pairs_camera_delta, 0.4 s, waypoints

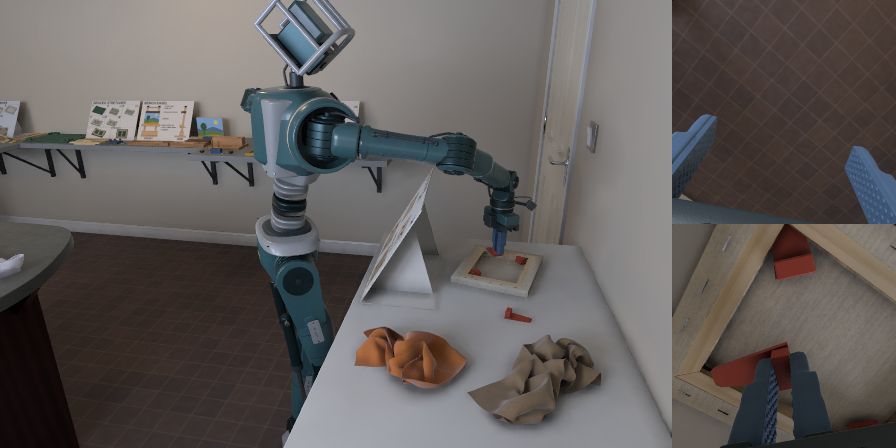R 480 74 1461, 3 94 34, 28 32 -90, 11. L -129 -233 2160, 2 94 35, -26 -33 91, 94. Base. Camera 649, -3 -94 -35

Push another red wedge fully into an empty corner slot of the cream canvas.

R: position x=+2 y=+33 z=+9 rotation rx=+0.3 ry=+1.2 rz=-0.2 grip=-1 | L: position x=+0 y=+0 z=+0 | base forward=+0 left=+0 turn_left=+0.0
